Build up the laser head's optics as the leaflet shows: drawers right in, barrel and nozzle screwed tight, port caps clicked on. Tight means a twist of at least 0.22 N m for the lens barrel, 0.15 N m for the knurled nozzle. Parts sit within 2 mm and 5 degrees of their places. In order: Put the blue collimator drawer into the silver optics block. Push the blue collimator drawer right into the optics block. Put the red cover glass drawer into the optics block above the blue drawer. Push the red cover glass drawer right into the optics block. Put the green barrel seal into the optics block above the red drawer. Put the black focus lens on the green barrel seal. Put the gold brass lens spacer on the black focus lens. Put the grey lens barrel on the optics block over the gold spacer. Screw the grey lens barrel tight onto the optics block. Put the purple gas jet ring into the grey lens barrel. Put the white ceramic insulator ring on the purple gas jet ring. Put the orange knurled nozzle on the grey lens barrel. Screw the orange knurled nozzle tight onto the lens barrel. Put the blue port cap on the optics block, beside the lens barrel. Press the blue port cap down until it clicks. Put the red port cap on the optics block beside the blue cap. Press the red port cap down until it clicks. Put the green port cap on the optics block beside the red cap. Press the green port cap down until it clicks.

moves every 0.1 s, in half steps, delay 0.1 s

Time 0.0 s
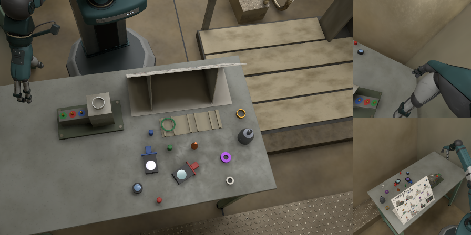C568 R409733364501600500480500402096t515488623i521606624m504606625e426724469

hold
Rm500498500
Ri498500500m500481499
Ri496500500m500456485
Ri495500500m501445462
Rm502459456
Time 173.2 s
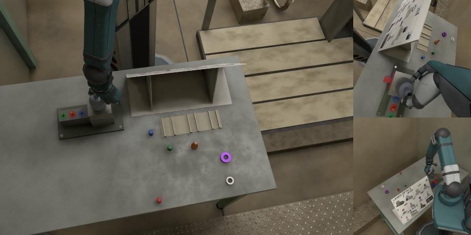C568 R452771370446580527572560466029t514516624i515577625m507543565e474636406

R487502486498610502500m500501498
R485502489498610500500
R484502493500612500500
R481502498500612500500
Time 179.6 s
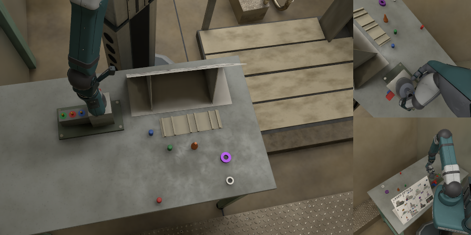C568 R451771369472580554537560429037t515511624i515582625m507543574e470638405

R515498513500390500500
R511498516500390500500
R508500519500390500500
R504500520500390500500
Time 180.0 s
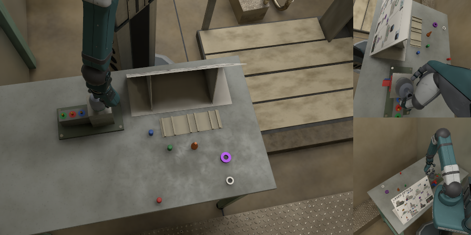C568 R452771372440580509579560488037t515511624i515582625m507543574e474635406

R500500520500390500500
R498500519500392500500
R493500518502396500500
R491500514502410500500
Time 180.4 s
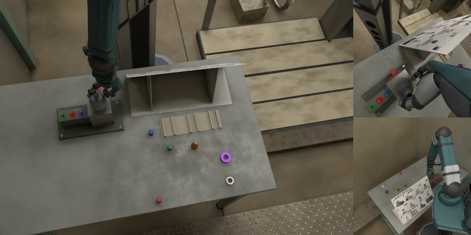C568 R452771374452580464564560548037t515511624i515582625m507543574e474631409

R492500510500428500500
R495500505500454500500
R498500502500480500500
hold
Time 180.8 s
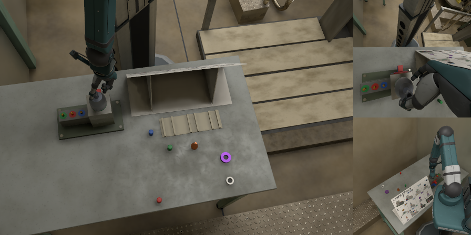C568 R451771374464580451547560564037t515511624i515582625m507543574e472630410

hold
Rt500505500i500495500
hold
Rt499500500i500495500
R500500500t500499500i500495500
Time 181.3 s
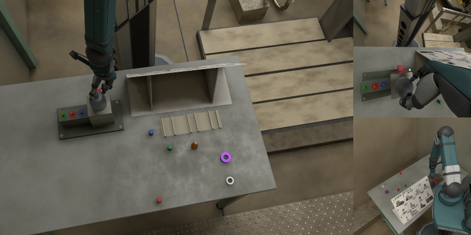C568 R451771374464580452548560564033t515512624i515576626m507543574e473630410

Rt500505500
Rt501515498i501489498m500500498
R500500498500504500500t501511499i501493499m500500497
R504500497500526500500t501512499i501490499m500500497
R507500494498552500500i501488498m500500497
R510502490498580500500t501512499i501487498m500500497
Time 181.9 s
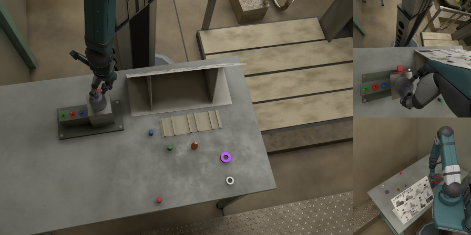C568 R452771374455580460560560554030t515515624i515577625m507543571e473631410

R509502484500598500500t502513499i501486498
R506500480498606500500t502515498i501486497m500501498
R502500481498610500500t502516498i501485497m500501498
R498502482498610500500t502517498i502483497
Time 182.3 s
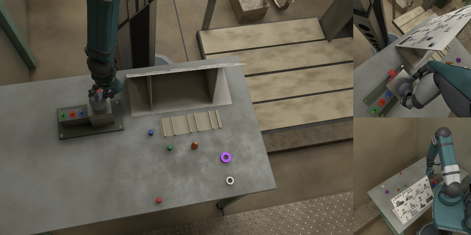C568 R452771372440580497580560505030t515515624i515576625m507544568e475634407

R494502481498610500500
R491502484498610500500t503519497i502482496m500500499
R487502486498610500500t503521497i502481496
R484502491498612500500
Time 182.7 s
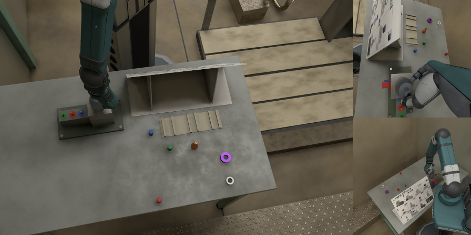C568 R451771369462580547550560438030t514515624i515575625m507544566e471638405

R482502493500612500500t503523496i502479496m500500498
R481502498502610500500i503478495
R480502502502610500500t504524495i503477494
R483502506502612500500
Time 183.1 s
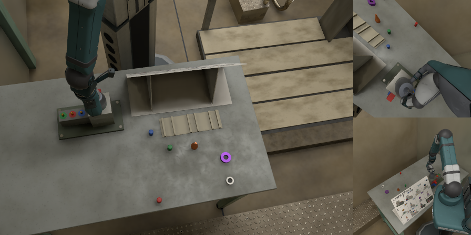C568 R449771369503580560496560420029t514516624i515576625m507544565e466639407

R484502511502612500500t504526495i503475494m500501499
R486502513502610498500
R489504516504610497500
R491504518504610497500
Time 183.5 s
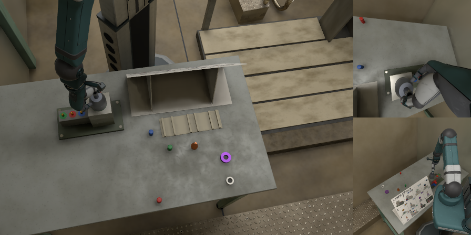C568 R447771370550581531432558456028t514517624i515575625m507545564e462637411

R496504519503610495500
R500504520505610495500
R504504522505610495500
R510504518503612495500
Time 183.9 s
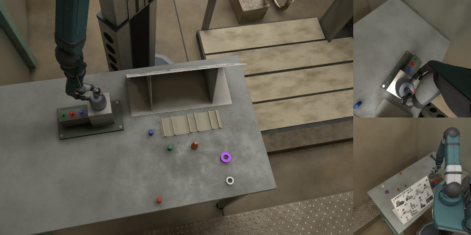C568 R446771373557580483422560520029t515517624i515576625m507545564e461633414

R513504516504610497500
R517506513504610497500
R518506511504610497500
R520504506502606500500
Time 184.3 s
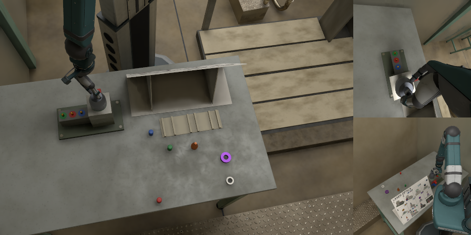C568 R448771375527580446464560571029t514517624i517576626m507545564e465630414

R521506504500600500500t506525494i502474493m500500499
R521506502500582500500
R514504499498560502500t511526494
R507506496496534503500
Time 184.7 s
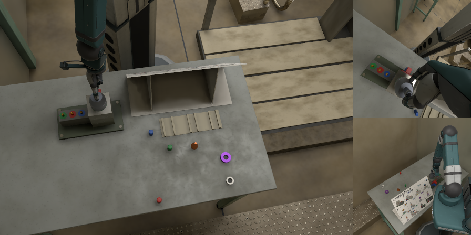C568 R450771375492581442512559580026t510517624i519572625m507545563e469630412

R502506498t513526494i499479494
hold
hold
R500500500500500500500t514526494i500480495
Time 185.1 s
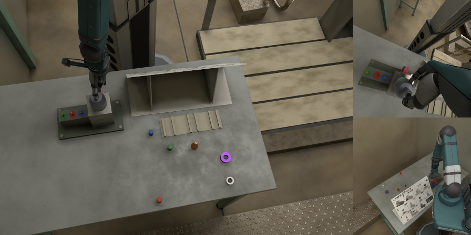C568 R450771375489581443516558580026t511517624i516571624m507545563e470630412

hold
R496502501i501484496
hold
R500500500500500500500
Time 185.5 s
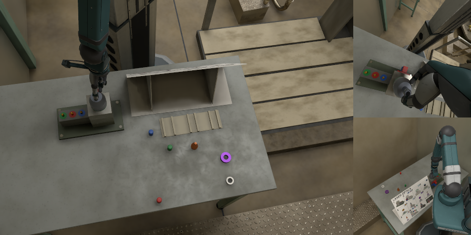C568 R451770375490583444516556581024t514518624i515569624m507545563e470630412

hold
hold
hold
Rt508522495
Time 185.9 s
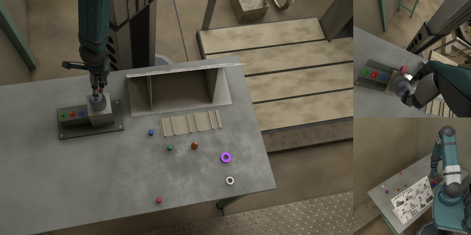C568 R452770375491584446517555582022t516519624i515568624m507545563e470630412

Rt504511499i501493499
Rt500499500i500501500
Rt500498500i500503500
Rt501497499i500505500
Rt501493500i500511501m500499503
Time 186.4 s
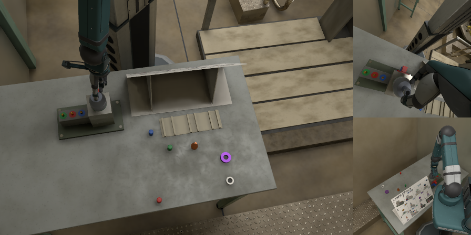C568 R451771375490583445517556581028t515515624i515572624m507545563e470630412

Rt501493500i500511501m500499506
Rt500494501
Rt500499501m500500506
Rt500501500m500500506
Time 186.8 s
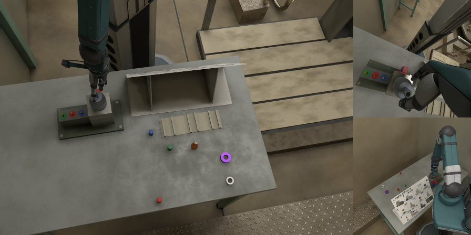C568 R451770375490583445517556581038t515509624i515581625m507544570e470630412

Rt500502500
hold
Rt500501500
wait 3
R500498500
R498484498500498500500
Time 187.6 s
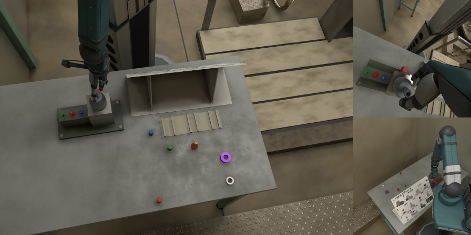C568 R451770375490583445516556581037t515511624i515581625m507544574e470630412

R501470494498494500500
R514466481493478504500
R533468463487460505500
R551490449483444507500
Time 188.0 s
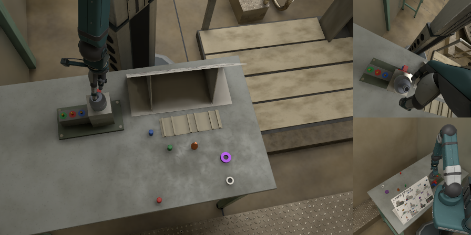C568 R453764372496580440506560580037t515511624i515581625m507544574e474625415

R562516443482434510500
R567532439480428512500
R573538438478428515500
R580540443477428517500
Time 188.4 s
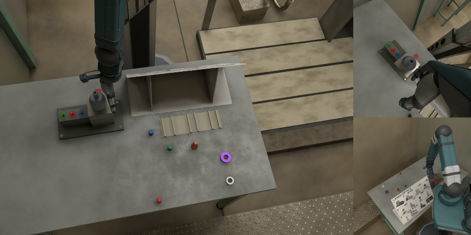C568 R468768359522572434463569563037t515511624i515582625m507544574e480630408

R585540448477428519500
R590540449479428518500
R594540450478430521500
R597540456478430521500
